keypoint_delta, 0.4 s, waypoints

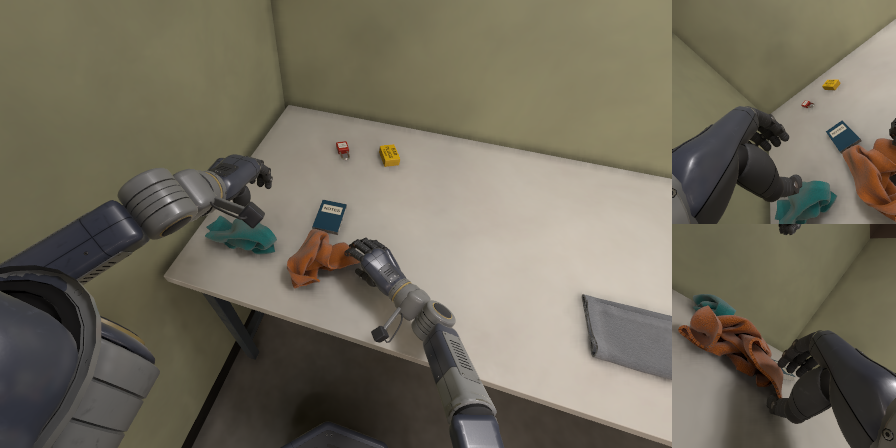R 47 703 426, -44 67 59, -40 -74 54, 40, tips 15 19 124, 21 74 126, 4 75 125, -12 75 121, -28 77 110. L -147 466 425, 10 95 29, -30 31 -90, 49, tips 14 -15 124, 21 -79 126, 4 -79 125, -13 -79 122, -27 -82 109. Base. Head 18 52. Camera 738, 0 79 61, 100 0 0

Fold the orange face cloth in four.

R480501528499496502502503497t500500500i500499500m500501500r500500500l500500500 L500500500499501496501499504t500500500i500501500m500501500r500500500l500500500 B500500500
